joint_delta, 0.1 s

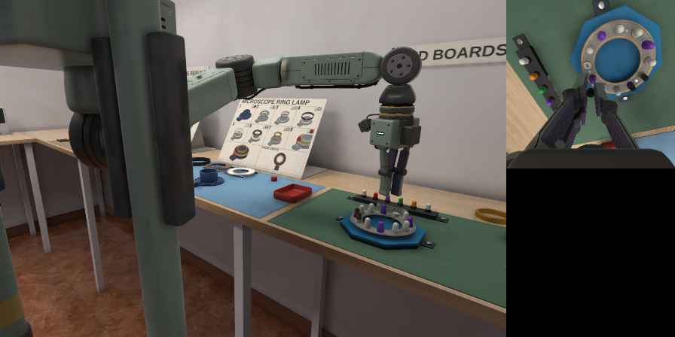R joints 2 107 87 100 75 89 -150, 527 -413 906, 4 -2 -100, -72 69 -4, 9. Torso joints 617. Base. Camera -129 -317 1096, 92 30 -25, 31 -95 0

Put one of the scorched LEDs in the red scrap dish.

R405514478574519483517491 B500500500
